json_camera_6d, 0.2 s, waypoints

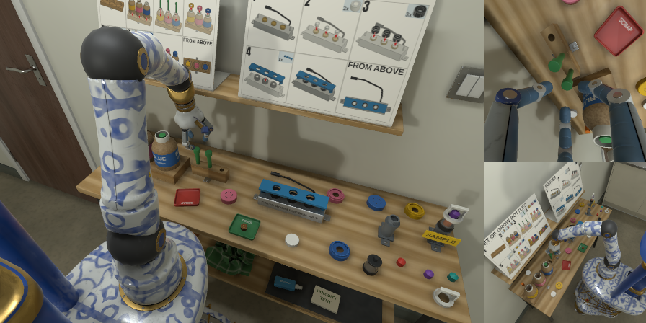R -158 -74 959, 7 60 79, -98 17 -5, 44, tips 0 -30 146, 26 15 147, -26 15 146. Base. Camera 747, 0 -75 -66
{"arm": {"position": [-0.158, -0.074, 0.959], "rotation": [0.160, 0.779, -0.606, -0.985, 0.166, -0.046], "gripper": 0.044, "thumb": [0.000, -0.030, 0.146], "index": [0.026, 0.015, 0.147], "middle": [-0.026, 0.015, 0.146]}, "base": [0.000, 0.000, 0.000]}

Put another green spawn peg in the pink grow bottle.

{"arm": {"position": [-0.127, -0.061, 0.967], "rotation": [0.161, 0.779, -0.606, -0.984, 0.172, -0.040], "gripper": 0.043, "thumb": [0.000, -0.029, 0.146], "index": [0.026, 0.015, 0.147], "middle": [-0.026, 0.015, 0.146]}, "base": [0.000, 0.000, 0.000]}
